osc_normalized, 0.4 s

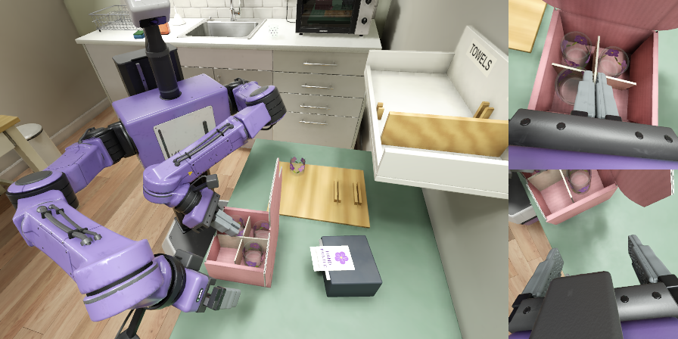R 615 -179 949, -9 42 -90, 87 47 14, 94. L 484 -58 869, 50 49 -71, 70 -71 0, 6. Base. Camera 838 -204 1418, -62 39 -68, 58 82 -6

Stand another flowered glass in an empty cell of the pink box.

[0.000, 0.000, 0.000, 0.000, 0.000, 0.000, -1.00, 0.019, 0.004, -0.002, 0.000, 0.000, 0.000, 0.99, 0.000, 0.000, 0.000]
